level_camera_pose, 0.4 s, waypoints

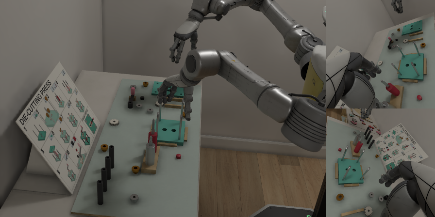R 128 712 1619, 0 100 0, -71 0 -70, 98, tips 9 -5 134, 26 108 136, 6 109 135, -11 44 71. L 86 703 1186, 0 100 0, 57 0 -82, 104, tips 9 10 133, 25 -112 135, 6 -113 135, -11 -113 131. Base. Camera 958, 3 51 86, 100 -5 0
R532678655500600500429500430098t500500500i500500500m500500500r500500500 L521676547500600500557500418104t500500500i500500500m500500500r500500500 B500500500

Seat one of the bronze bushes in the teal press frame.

R533696645500600500429500430066t503517500i500484500m500482500
